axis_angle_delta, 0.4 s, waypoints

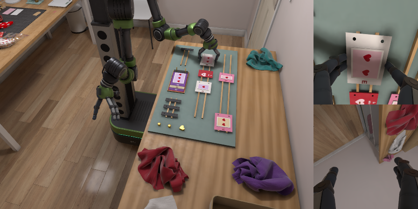R 119 -687 160, 16 -74 -65, 90 -16 41, 126, tips 0 -75 146, 12 74 147, -12 74 147. L 542 15 35, -1 0 -100, 100 -4 -1, 85, tips 0 53 145, 12 -50 146, -12 -50 147. Base. Camera 546 -1275 985, -19 64 -74, 97 24 -4

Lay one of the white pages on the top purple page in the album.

right position: 0.0 0.0 0.0; rotation: 0.96 -0.29 -0.05 0.1
left position: -2.7 -3.9 6.7; rotation: 0.05 -0.14 0.99 0.5; gripper: 7.1; thumb: 0.0 -0.8 0.1; index: 0.0 0.8 0.0; middle: 0.0 0.9 0.0
base: 0.0 0.0 0.0
